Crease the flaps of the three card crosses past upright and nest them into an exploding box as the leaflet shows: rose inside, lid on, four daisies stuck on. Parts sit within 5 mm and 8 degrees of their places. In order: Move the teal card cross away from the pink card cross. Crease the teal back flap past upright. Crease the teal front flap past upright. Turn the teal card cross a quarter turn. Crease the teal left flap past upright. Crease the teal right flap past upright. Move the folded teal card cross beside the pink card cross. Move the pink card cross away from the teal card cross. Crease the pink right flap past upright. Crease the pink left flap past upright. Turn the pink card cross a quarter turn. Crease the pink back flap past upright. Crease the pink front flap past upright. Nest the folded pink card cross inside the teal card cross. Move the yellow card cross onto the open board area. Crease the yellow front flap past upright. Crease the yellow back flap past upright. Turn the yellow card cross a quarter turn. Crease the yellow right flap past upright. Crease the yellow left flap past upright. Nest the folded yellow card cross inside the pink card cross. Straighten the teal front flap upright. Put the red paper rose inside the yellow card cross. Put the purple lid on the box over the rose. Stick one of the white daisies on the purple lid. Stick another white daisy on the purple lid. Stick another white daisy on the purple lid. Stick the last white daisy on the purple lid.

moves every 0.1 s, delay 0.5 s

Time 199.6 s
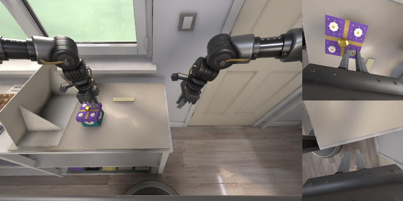C549 R536622348472596500501500600018e608534323 L432629353500600500499500600018e388532320 E500550

hold
hold
hold
L500501499500500500512
hold
hold
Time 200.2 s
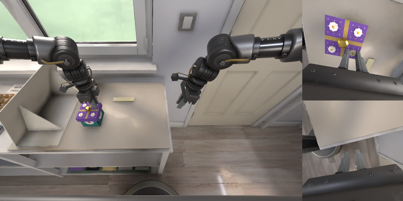C549 R536622348472596500501500600018e607534323 L432629354500600500499500600018e388533320 E500550

hold
L500497500
L500489500
L499480502
L497474509
L493474518
L489482530
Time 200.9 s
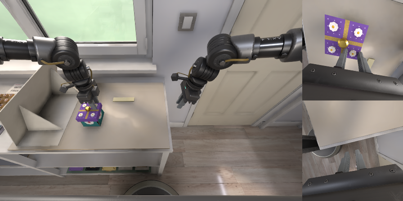C549 R536622348472596500501500600018e608534323 L432629353500600500499500600030e388533320 E500550

L486492538
L485498541e520501512
L486500539e522501512
L489500531
L493500521
